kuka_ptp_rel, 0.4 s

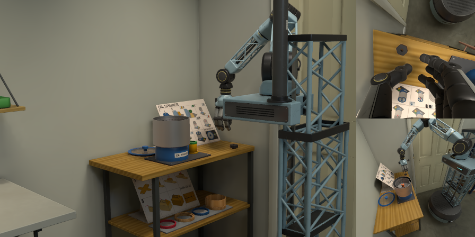R joints 66 58 45 102 -57 46 -89, 618 -372 139, 0 0 -100, -14 99 0, 33, tips 0 -21 175, 30 18 178, 0 36 178, -30 18 178. Torso joints 639. Camera -914 1640 569, 68 -72 -15, -73 -68 -2

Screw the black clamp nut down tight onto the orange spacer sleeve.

PTP_REL {A1 1.69, A2 6.63, A3 -1.64, A4 -5.02, A5 -4.09, A6 -0.57, A7 -12.84}
GRIP(33.0)
SET_torso({t1 1.4})
